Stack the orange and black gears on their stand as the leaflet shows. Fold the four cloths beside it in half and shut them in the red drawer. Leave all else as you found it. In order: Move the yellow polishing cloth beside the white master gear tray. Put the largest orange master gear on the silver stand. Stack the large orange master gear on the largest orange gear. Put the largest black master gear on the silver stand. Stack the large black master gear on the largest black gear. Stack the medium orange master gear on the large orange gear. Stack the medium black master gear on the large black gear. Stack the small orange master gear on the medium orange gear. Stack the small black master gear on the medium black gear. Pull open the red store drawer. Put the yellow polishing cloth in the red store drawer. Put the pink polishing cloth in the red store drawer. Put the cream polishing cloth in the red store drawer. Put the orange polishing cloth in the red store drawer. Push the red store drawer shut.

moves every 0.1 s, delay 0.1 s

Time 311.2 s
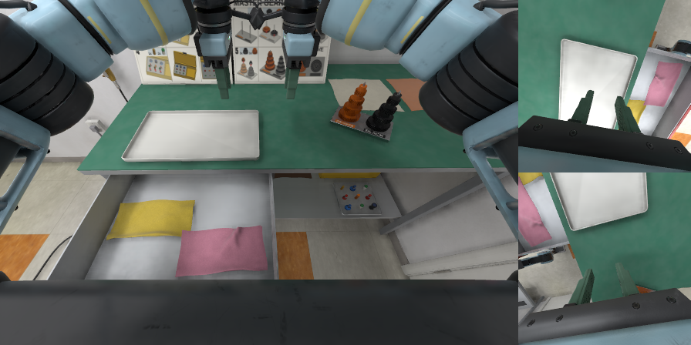C555 R519562359500600500499500600040e566525300 L479560358500600500500500400039e432525299 E500554

B503461498
B502461498
B502461499
B503462499
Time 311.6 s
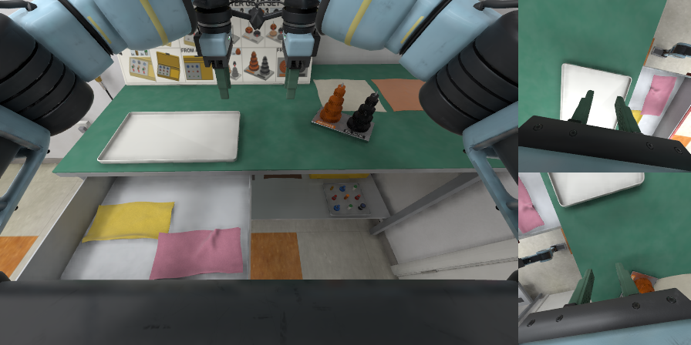C555 R519562359500600500499500600040e566525300 L479560358500600500500500400039e432525299 E500554

B503463499
B503464499
B502465499
B502467499
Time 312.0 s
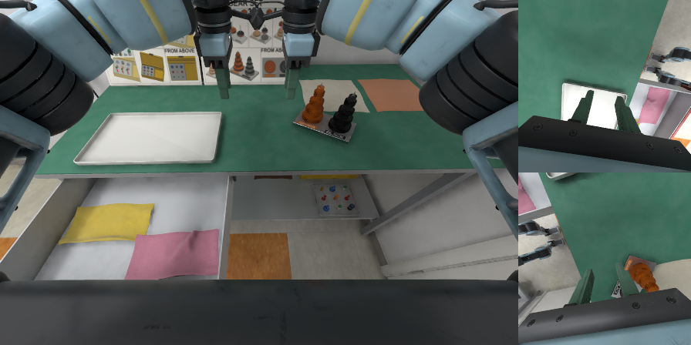C555 R519562359500600500499500600040e566525300 L479560358500600500500500400039e432525299 E500554

B502470499
B502473499
B502476499
B502478500
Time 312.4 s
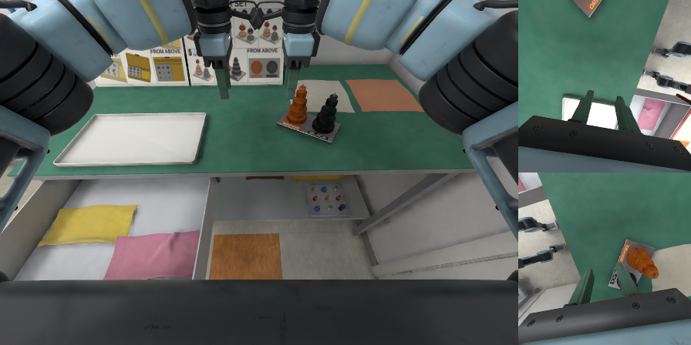C555 R519562359500600500499500600040e566525300 L479560358500600500500500400039e432525299 E500554

B501481500
B501484500
B501488499
B500492500
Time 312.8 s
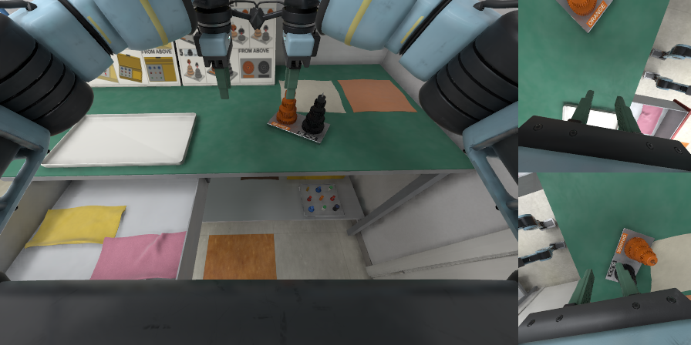C555 R519562359500600500499500600040e566525300 L479560358500600500500500400039e432525299 E500554

B500496500
B501498500
B505496500
B511491500
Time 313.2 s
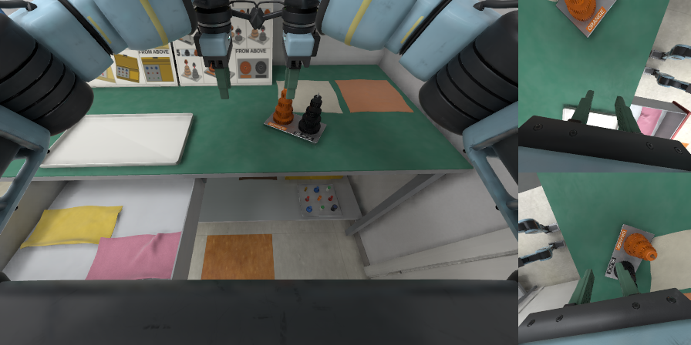C554 R519562359500600500499500600040e566525300 L479560358500600500500500400039e432525299 E500554

B517485500
L502501502 B523480499
B528476499
B533472500
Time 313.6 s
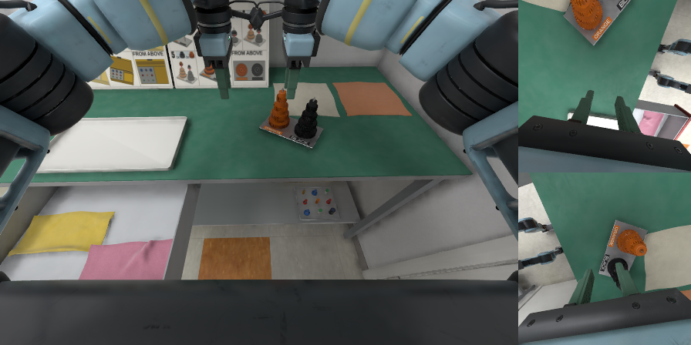C554 R519562359500600500499500600040e566525300 L479560358501600500500500400039e432525299 E500554

B536469500
B539466500
B542464499
B543463499
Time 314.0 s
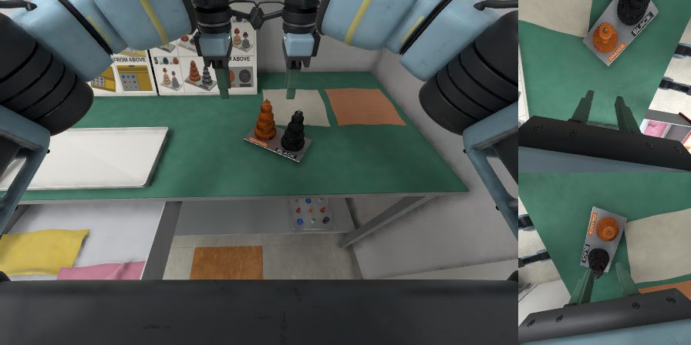C555 R519562359500600500499500600040e566525300 L479560358500600500500500400039e432525299 E500554

B544463499
B543463500
B542464500
B540466500
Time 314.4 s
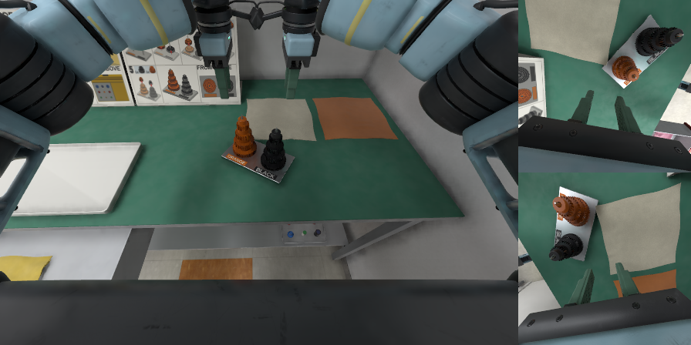C555 R519562359500600500499500600040e566525300 L479560358500600500500500400039e432525299 E500554

B537468499
B534471499
B529475499
B524479500
